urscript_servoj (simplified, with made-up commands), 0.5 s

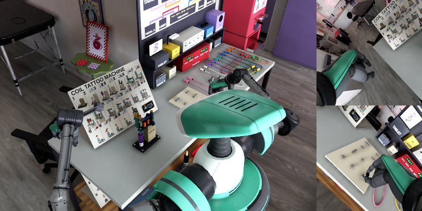R joints -30 60 51 97 88 -70 -35, 381 -560 953, 4 1 -100, 96 28 4, 4, tips 15 32 124, 16 58 126, 7 44 66, -10 41 58, -22 41 52. L joints 112 70 -75 112 87 -86 33, 471 258 1200, 0 0 -100, -98 17 0, 10, tips 15 -29 124, 15 -64 126, 7 -44 74, -10 -40 66, -21 -39 59. Torso joints 277. Base. Camera -223 566 1950, 51 -56 -65, -74 -67 0
right: servoj([-0.5297, 1.0385, 0.8869, 1.6902, 1.5414, -1.2186, -0.6068])
right: rq_move(245)
right: set_thumb([0.015, 0.032, 0.124])
right: set_index([0.016, 0.058, 0.126])
right: set_middle([0.007, 0.044, 0.066])
right: set_ring([-0.010, 0.041, 0.058])
right: set_little([-0.022, 0.041, 0.052])
left: servoj([1.9623, 1.2223, -1.3046, 1.9618, 1.5244, -1.4997, 0.5788])
left: rq_move(230)
left: set_thumb([0.015, -0.029, 0.124])
left: set_index([0.015, -0.064, 0.126])
left: set_middle([0.007, -0.044, 0.074])
left: set_ring([-0.010, -0.040, 0.066])
left: set_little([-0.021, -0.039, 0.059])
set_torso([0.277])
set_base([0.000, 0.000, 0.0000])

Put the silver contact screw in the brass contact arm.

right: servoj([-0.5206, 1.0580, 0.9323, 1.6992, 1.5477, -1.2720, -0.5792])
right: rq_move(255)
right: set_thumb([0.016, 0.040, 0.121])
right: set_index([0.017, 0.050, 0.122])
right: set_middle([0.007, 0.045, 0.062])
right: set_ring([-0.010, 0.042, 0.056])
right: set_little([-0.022, 0.042, 0.051])
left: rq_move(231)
left: set_middle([0.006, -0.043, 0.074])
left: set_little([-0.021, -0.039, 0.060])
set_base([0.000, 0.000, -0.0001])
